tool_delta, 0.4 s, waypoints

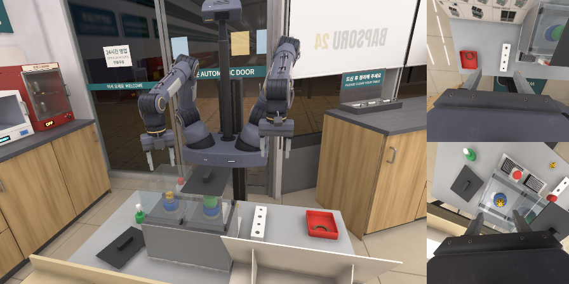R -212 378 763, 0 100 -1, 95 0 33, 64. L 192 359 754, -1 100 0, -96 -1 27, 72. Base. Camera 1460, -3 37 93, 100 7 0

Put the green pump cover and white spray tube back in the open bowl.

R567454501500500473500 L500500500500500500500 B500500500
